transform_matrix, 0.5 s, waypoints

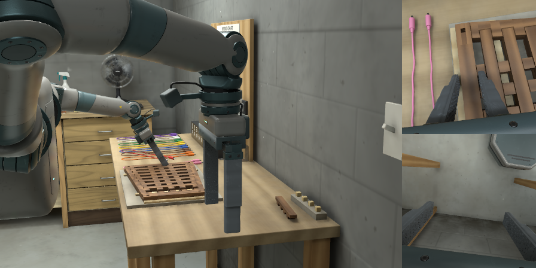R 429 -422 264, 0 0 -100, 0 100 0, 128. L 494 800 41, 50 -1 -86, 0 -100 1, 35. Base. Camera 235 -1193 550, 20 96 -19, 98 -21 -1
right matrix: -1.000 -0.001 -0.002 0.429 -0.001 1.000 0.001 -0.422 0.002 0.001 -1.000 0.264; gripper: 0.128
left matrix: 0.864 0.000 0.503 0.494 0.003 -1.000 -0.005 0.800 0.503 0.006 -0.864 0.041; gripper: 0.035
base: 0.000 0.000 0.000

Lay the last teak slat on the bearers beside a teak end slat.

right matrix: -1.000 -0.001 -0.001 0.429 -0.001 1.000 0.002 -0.421 0.001 0.002 -1.000 0.264
left matrix: 0.865 -0.002 0.502 0.495 0.001 -1.000 -0.007 0.798 0.502 0.007 -0.865 0.054
